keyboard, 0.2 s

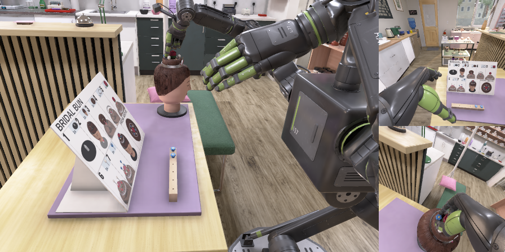R -89 260 1127, -27 96 -4, -11 0 99, 7, tips 16 31 124, 16 63 125, 7 44 67, -10 41 59, -22 40 54. L 90 146 488, -33 80 51, 90 10 42, 96, tips 15 12 123, 21 -106 124, 4 -106 125, -13 -107 122, -28 -104 102. Base. Camera 1285, 2 47 88, 100 -3 0

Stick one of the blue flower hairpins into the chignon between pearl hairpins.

R> a1 r14 s4 q1
